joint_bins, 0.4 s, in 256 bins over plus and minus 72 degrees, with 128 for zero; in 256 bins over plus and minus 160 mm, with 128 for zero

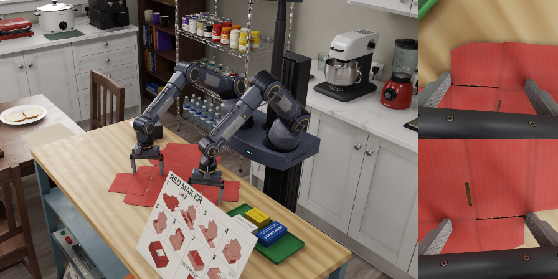R joints -15 66 -16 56 -5 62 -32, 624 -117 14, -2 2 -100, 68 -73 -3, 110. L joints -7 49 -9 86 -23 42 61, 563 195 16, 11 3 -99, 69 -73 5, 110. Torso joints 560. Base. Camera 1496 1282 1075, -58 -66 -48, -76 65 2

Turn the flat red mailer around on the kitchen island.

125 138 133 110 124 138 112 255 129 118 122 147 135 121 143 255 128 128 128 128
